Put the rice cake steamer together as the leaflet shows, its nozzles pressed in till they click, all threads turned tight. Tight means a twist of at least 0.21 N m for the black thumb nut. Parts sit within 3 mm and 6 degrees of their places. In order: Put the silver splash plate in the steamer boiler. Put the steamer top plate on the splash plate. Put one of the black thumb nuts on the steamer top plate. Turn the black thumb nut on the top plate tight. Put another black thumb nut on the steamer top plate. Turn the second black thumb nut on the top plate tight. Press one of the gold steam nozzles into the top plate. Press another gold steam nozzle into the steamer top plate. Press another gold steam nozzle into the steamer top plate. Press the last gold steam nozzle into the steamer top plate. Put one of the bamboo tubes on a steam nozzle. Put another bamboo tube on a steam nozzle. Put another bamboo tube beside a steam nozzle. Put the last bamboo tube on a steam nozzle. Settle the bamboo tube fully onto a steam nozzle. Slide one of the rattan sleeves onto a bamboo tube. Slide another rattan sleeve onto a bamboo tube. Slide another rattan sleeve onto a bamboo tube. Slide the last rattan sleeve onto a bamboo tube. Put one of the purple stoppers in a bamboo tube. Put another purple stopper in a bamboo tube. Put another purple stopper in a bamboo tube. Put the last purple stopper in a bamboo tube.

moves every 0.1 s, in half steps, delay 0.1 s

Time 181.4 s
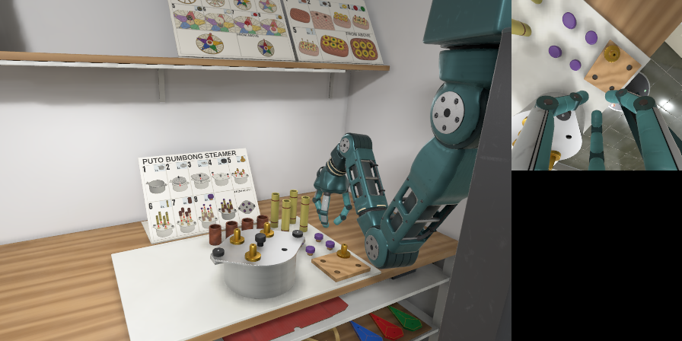C517 R554605479500600500551500414030t500477652i521512652m480512652e572590415

R558564537502520500500
R549558530502516498500
R530544519502510498500
R515528510502506500500
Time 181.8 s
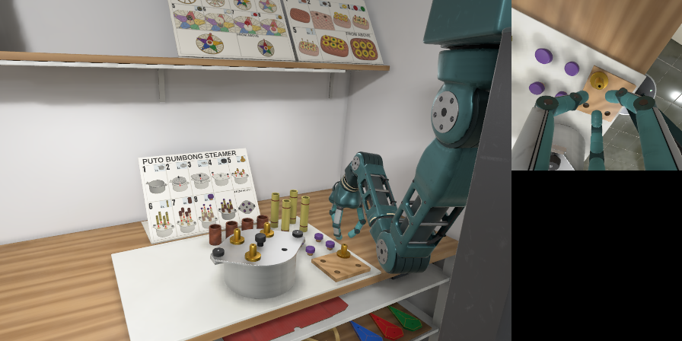C517 R567619487500600500538500407030t500477652i521512652m480512652e577591413

R506514503
hold
hold
hold
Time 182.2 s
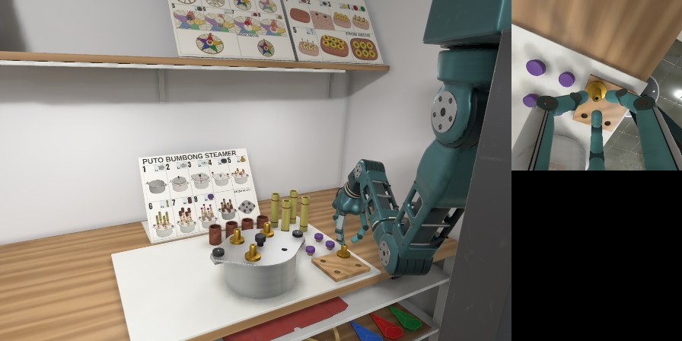C517 R569623489500600500535500406030t500477652i521512652m480512652e578592412

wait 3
R498508500
R498518500
R498532498
R498538498
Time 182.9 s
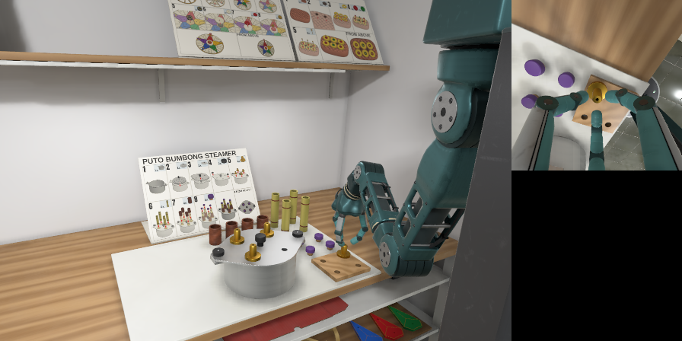C517 R569625489500600500535500406030t500477652i521512652m480512652e578592411

R498534498
R500524500
R500514500
R500504500500500500500
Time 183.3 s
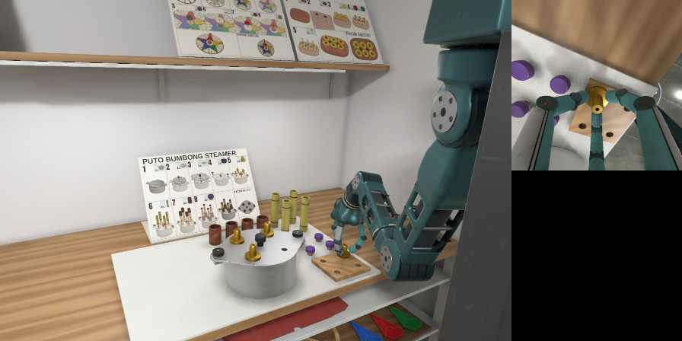C517 R568632488500600500535500406030t500477652i521512652m480512652e578593408

hold
Rt500502500i498499500m502499500
Rt500504500i493496500m504498500
Ri494497500
Rt500504500i501500500m499500500
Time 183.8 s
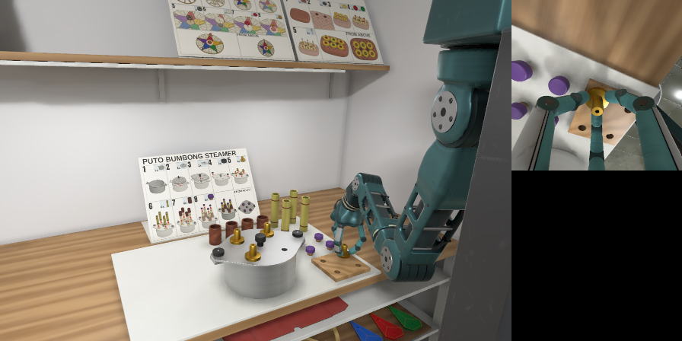C517 R568632488500600500535500406027t500478652i520511653m481511652e578593408

Rt500504500
Rt500501500i497498499m502499499
Rt500504498i490494497m509495497
R500494498
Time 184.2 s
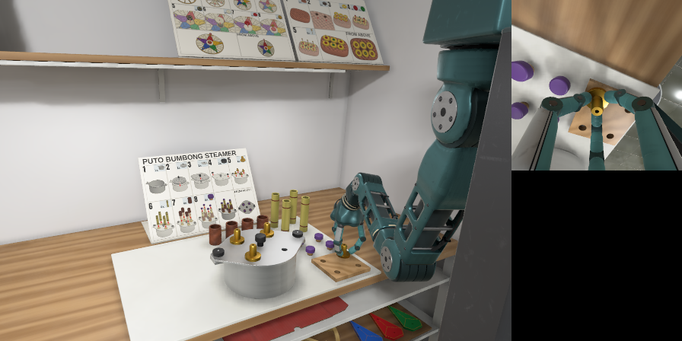C517 R568632488500600500535500406025t500482652i519511653m481511653e578593408

R498486498t500504498i489494495m510494496
R492476497500498500500t500504498i490494495m508496496
R485466492500494500500t500506497i489493494m507496496
R468452482500488500500t500507497i488493494m508495496
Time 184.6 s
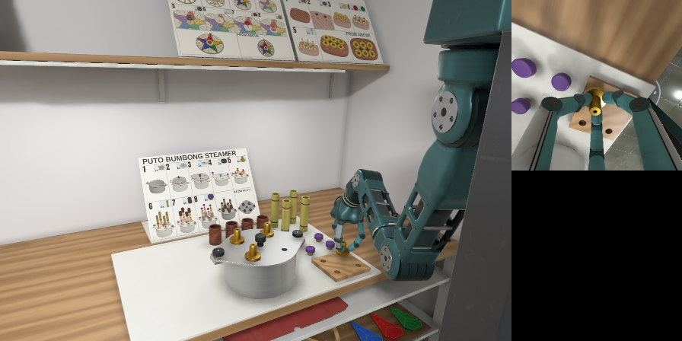C517 R568628488500600500536500407015t500483651i513507651m486508651e578593409

R453440471500484500500t500508497m509495496
R442434461500478500500t500509496i492495496m510494495
R434434457500476500500t500510495m511493494
R429440454498474500500t500511495i490494495m512492494
